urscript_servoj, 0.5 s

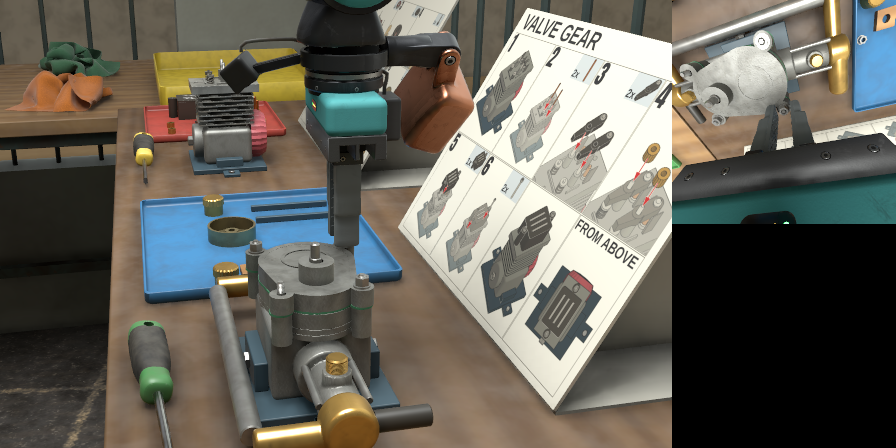R joints -9 -11 113 0 78 9, 537 72 117, 0 0 -100, 1 100 0, 17. Camera 395 -604 373, 19 92 -35, 98 -20 0
servoj([-0.1513, -0.1862, 1.9677, -0.0036, 1.3582, 0.1636])
rq_move(215)

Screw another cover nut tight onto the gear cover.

servoj([-0.1478, -0.1849, 1.9668, 0.0027, 1.3607, -1.1024])
